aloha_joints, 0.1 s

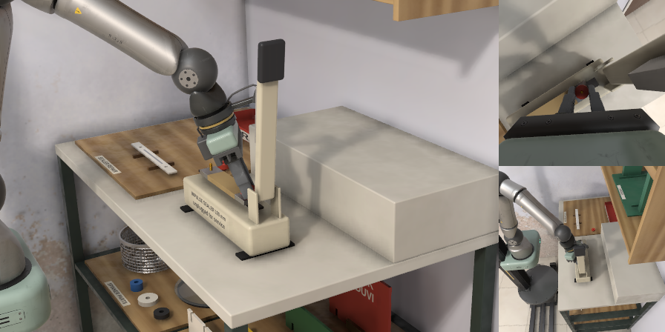R joints -3 9 -36 116 12 37 -14, 462 -241 100, 31 -15 -94, -45 -89 0, 25. Torso joints 391. Base. Camera -122 -1436 645, 41 84 -36, 89 -46 -4
[-0.045, 0.156, -0.628, 2.016, 0.210, 0.654, -0.243, 0.23, 0.391, 0.000, 0.000, 0.000]

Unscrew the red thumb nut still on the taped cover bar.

[-0.033, 0.153, -0.620, 2.016, 0.222, 0.661, -0.287, 0.14, 0.391, 0.000, 0.000, 0.000]
